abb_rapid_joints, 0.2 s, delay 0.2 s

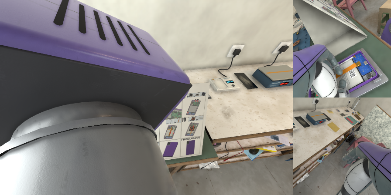R joints 123 24 -66 126 -97 113 -83, 355 -11 1254, 0 0 -100, 100 0 0, 96, tips 15 -12 123, 21 106 124, 4 106 125, -13 107 122. L joints -11 83 -119 110 84 86 -33, -146 347 876, -6 -8 -100, -98 21 5, 5, tips 18 -33 107, 18 -61 108, 6 -44 74, -10 -40 66. Torso joints 496. Base. Head 70 50. Camera 76 73 1385, 22 61 -76, 94 -34 0
T_ROB_R: MoveAbsJ [123.1,23.6,-65.5,126.0,-97.2,113.5,-83.2], vmax, fine, tool0;
T_ROB_R: g_MoveTo 96.0;
T_ROB_R: Set_thumb [14.9,-12.0,123.1];
T_ROB_R: Set_index [21.1,105.6,124.2];
T_ROB_R: Set_middle [3.9,106.2,125.3];
T_ROB_R: Set_ring [-12.5,106.7,121.6];
T_ROB_L: MoveAbsJ [-10.7,83.1,-119.0,110.3,83.5,86.5,-33.1], vmax, fine, tool0;
T_ROB_L: g_MoveTo 4.5;
T_ROB_L: Set_thumb [17.7,-33.1,106.7];
T_ROB_L: Set_index [18.0,-61.4,108.2];
T_ROB_L: Set_middle [6.2,-43.8,74.2];
T_ROB_L: Set_ring [-10.0,-40.0,65.6];
Set_torso [495.6];
Set_base [0.0,0.0,0.0];
Set_head [70.2,49.7];

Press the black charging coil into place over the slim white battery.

T_ROB_L: MoveAbsJ [-10.5,82.8,-118.7,109.7,83.9,86.0,-33.0], vmax, fine, tool0;
T_ROB_L: g_MoveTo 4.3;
T_ROB_L: Set_index [17.6,-61.1,107.8];
T_ROB_L: Set_middle [6.1,-43.9,74.4];
T_ROB_L: Set_ring [-10.1,-40.1,65.1];
Set_base [0.0,-0.1,0.0];
